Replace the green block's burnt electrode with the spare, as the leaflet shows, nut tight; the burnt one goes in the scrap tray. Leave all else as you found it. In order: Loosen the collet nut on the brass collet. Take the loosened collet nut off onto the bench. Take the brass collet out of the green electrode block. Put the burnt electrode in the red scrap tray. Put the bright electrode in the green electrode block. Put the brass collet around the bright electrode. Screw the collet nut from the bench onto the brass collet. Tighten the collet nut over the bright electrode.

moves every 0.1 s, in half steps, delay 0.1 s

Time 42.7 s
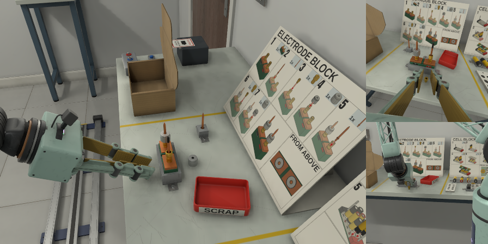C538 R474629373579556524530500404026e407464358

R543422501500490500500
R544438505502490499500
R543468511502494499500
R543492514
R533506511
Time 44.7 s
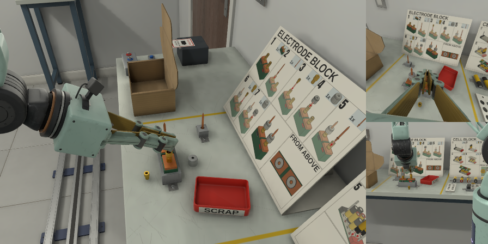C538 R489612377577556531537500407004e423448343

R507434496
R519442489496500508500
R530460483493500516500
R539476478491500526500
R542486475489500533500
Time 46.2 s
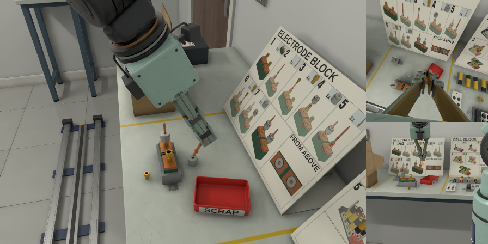C538 R511597364541590516537500407004e444420298

R516502492495500512500
R518506490496500514500
R515508490494500515500
R518508490493500516500
R515510490493500516500
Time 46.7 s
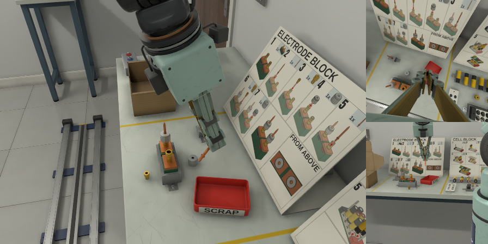C538 R515598362530595511536500407004e450422297

R521522488496498517500
R528544484496498514500
R528562484498500510500
R519572492
R506566495
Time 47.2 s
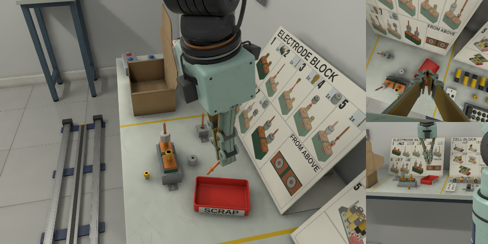C538 R522607358516598507537500407004e462429300

R500556497
R499542498
R498526501500500500500
R498514501
hold
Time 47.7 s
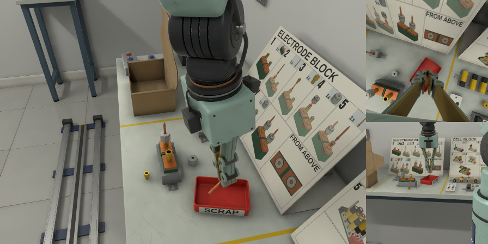C538 R523621358517598507537500407004e469436307

hold
R500500500
hold
R500506500
R500518500
R500528500
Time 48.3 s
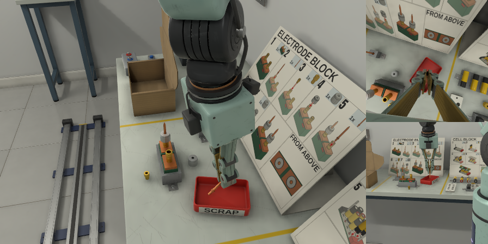C538 R522622358516598507537500407004e470437307

R500532500
R500528500
R500520500
R500512500500500500518
hold
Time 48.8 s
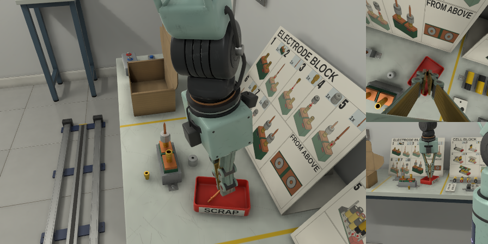C538 R523629358516598507537500407004e473441311

R500500500
hold
hold
hold
hold
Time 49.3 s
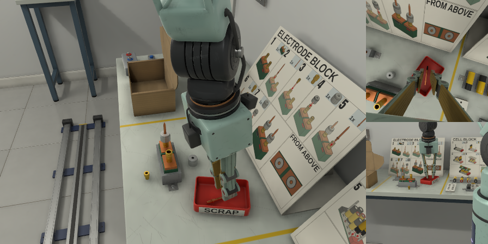C538 R523629358516598507537500407024e473441311

hold
R498484501
R497468505
R493460519502500493500
R490464535504500486503
R485472538504502483500
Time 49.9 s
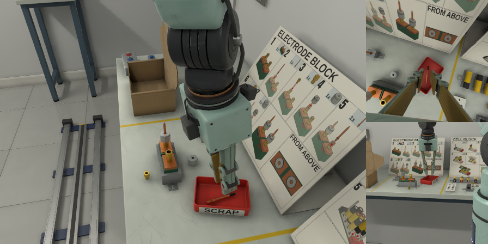C538 R522624360518598507537500407024e469438309

R487484532504502486500
R490494529504500486500
R490496529504500486500
R487494529505502488500
R489494530505502488500
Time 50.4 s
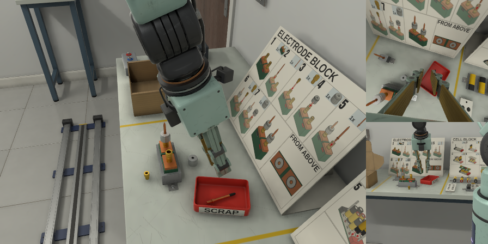C538 R518620368531595511536499407027e461436313

R489494533506502485500
R485496538506502485500
R486494540506502482500
R486494540506502482500
R480494554508502478500
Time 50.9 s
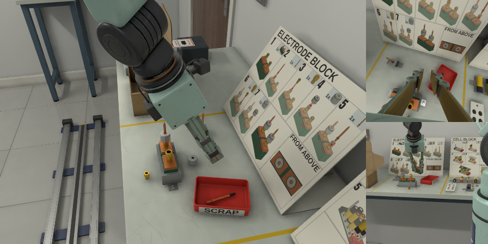C538 R515619377543589514534499406027e453437320

R474492569510502471500
R467490582512502464500
R467490585513504463500
R468492584513504463500
R473492580513502463500
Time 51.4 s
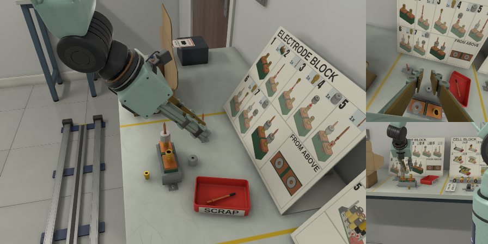C538 R508616395564574520531499405027e439445336

R481498571511502467500
R491508557510502471500
R506518542506502479500
R517528527504500489500
R521528516
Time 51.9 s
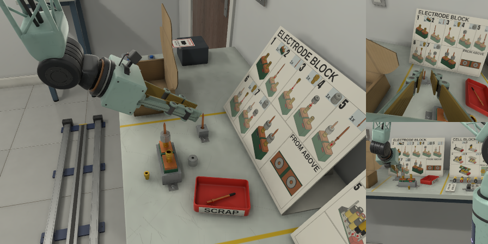C538 R504617413581554524528499404027e427461353

R516520507
R508510501
hold
R502500499
hold
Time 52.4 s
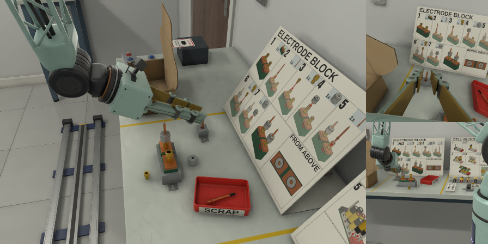C538 R507622415582552525529500404027e429466357

hold
hold
R506508501
R513514503
R517520504
R517520504
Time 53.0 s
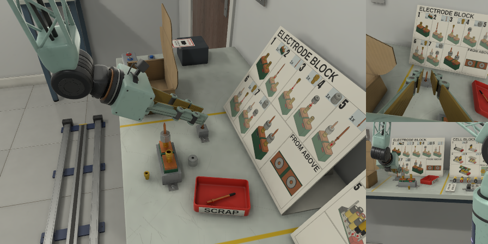C538 R509624415582552525529500404027e432468358

R514516504
R508508504
R501502502
hold
hold
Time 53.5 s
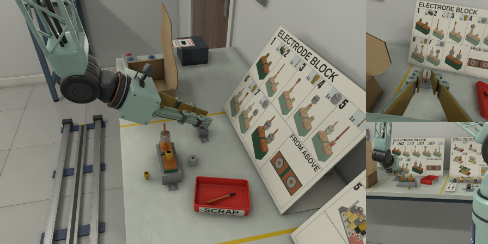C538 R511626416582552525529500404027e433470359

R500500500500500500473
hold
hold
hold
hold
hold
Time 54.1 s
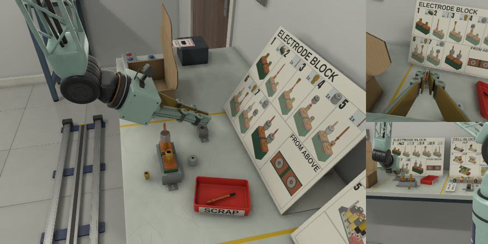C538 R511626416582552525529500404005e433470359

R500498500
R500484500
R500468500
R497448497
R495434491
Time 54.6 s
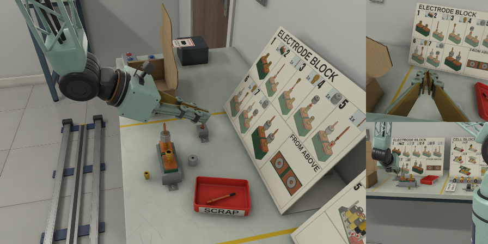C538 R511622416582552525529500404004e432465356

R485432473
R476438455500498500500
R464450439500496500500
R457460424500496500500
R455470418497496500500
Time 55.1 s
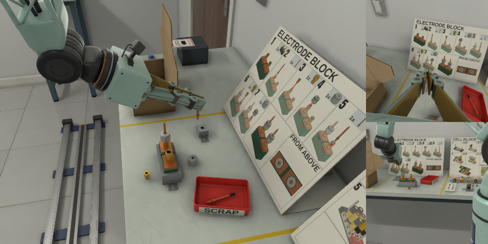C538 R505606405580552528532501405004e427449343

R455474415497498500500
R455478418497500500500
R457480424499498498500
R463490434
R471506443497500500500
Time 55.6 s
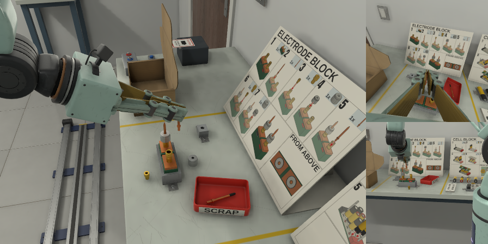C538 R493599384579552532537501407004e421439334

R481522461
R489532478
R495530494
R499522498
R500512500
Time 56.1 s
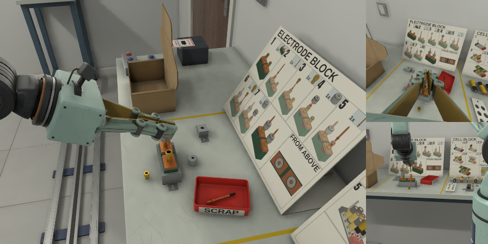C538 R489604376579552532537500407004e420443338

R500504500
hold
hold
hold
R500504500500498500500
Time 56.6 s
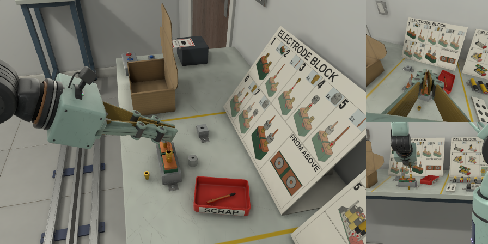C538 R489606376579552531537500407004e420444339

R500510500
R500512500
R500512500
R500510500
R500510500
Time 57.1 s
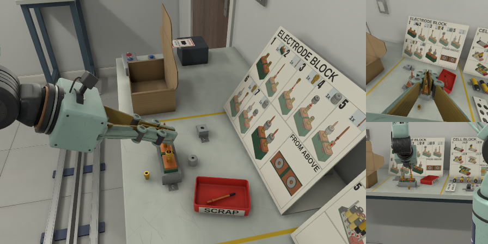C538 R489609377579552532538500407004e421446342

R500510500
R500510500
R500512500
R500512500
R500512500
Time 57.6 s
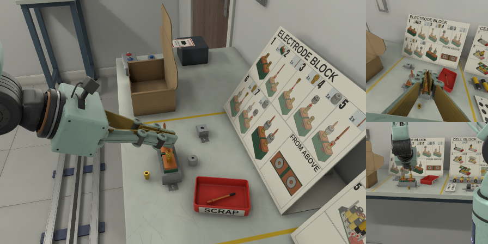C538 R489611376579552532538500407004e421448344

R500510500
R500512500
R500510500500500500520
R500506500
hold
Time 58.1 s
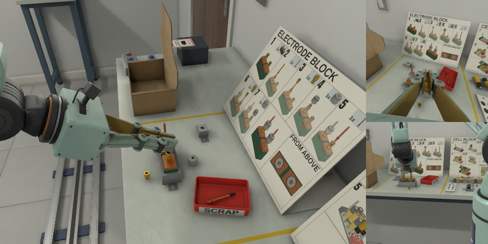C538 R489614377579552532538500407012e422451346

hold
hold
hold
R493492498500502500500
R482488497
R460498492500506503500
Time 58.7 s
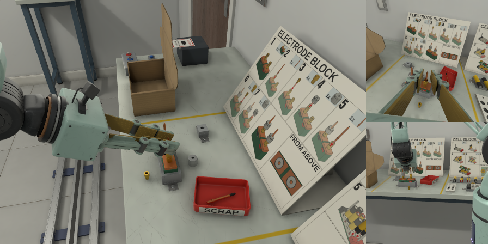C538 R488613376579552531537500407026e421451346

R444516489499510506500
R440534490498512504500
R451544491498512504500
R469548494
R486542496
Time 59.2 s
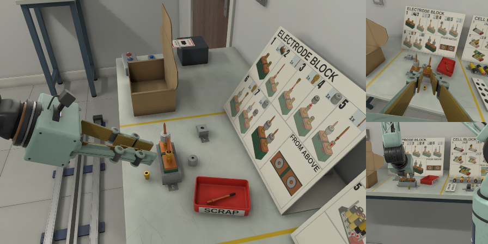C538 R475620374580555525529501404026e409454351

R496532498
R500520500498500501500
hold
hold
hold
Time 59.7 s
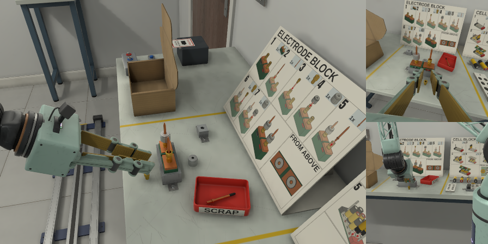C538 R474626373580555524529500404026e407461356

R500500500
R500502500
R500510500
R500520500
R500528500
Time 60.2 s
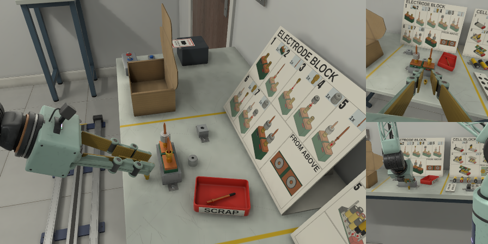C538 R474627373580556524529500404026e407462357

R498528501
R498522501
R500514500
hold
hold
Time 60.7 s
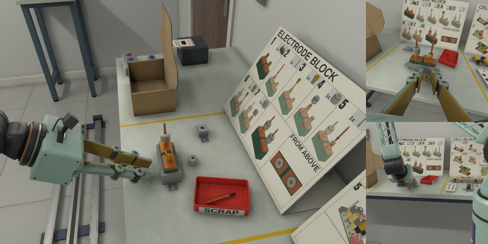C538 R474633373580555524529500404026e407468361

R500500500
R500502500500500500474
hold
R500500500
hold
hold
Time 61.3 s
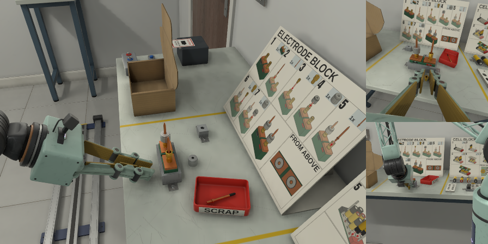C538 R474633374580555524529500404013e407468362

hold
R500490500
R500476500
R506452501
R515428503500498500500
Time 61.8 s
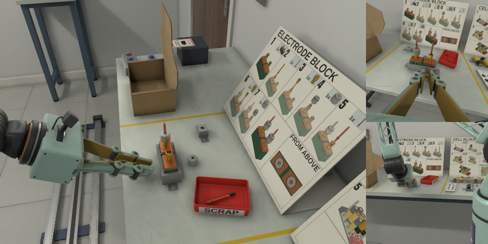C538 R474631374580555524529500404012e407466360

R525412505498496501500
R534408506500494500500
R539414506502494499500
R536422506502494499500
R531434506502494499500
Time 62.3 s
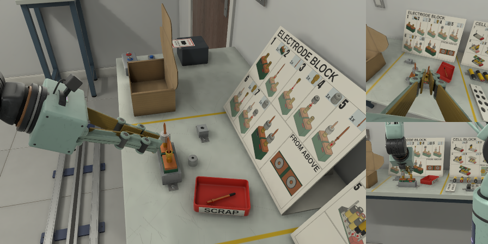C538 R481609375578556527533500405012e414444340

R525446505502494499500
R522464505
R518486503500498497500
R511504504500498497500
R505514503
